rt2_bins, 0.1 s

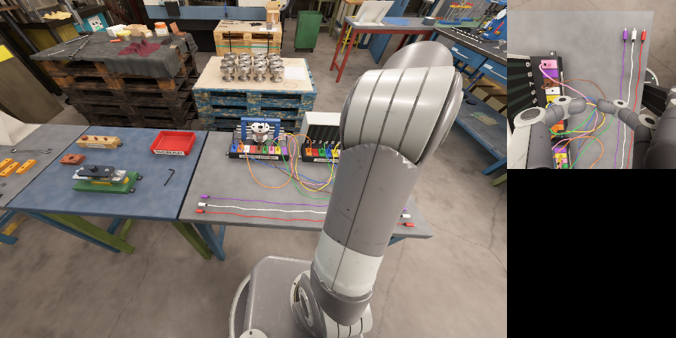R 549 -226 216, -2 -12 -99, -100 -1 2, 15, tips 0 -20 158, 30 124 157, 0 18 160, -30 123 159. Base. Camera 16 167 676, 63 9 -77, 14 -99 0

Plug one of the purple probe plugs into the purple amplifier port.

0 118 116 125 109 132 133 229 128 128 128 128 128 128 128 128 128 128 128 128 128 128 128
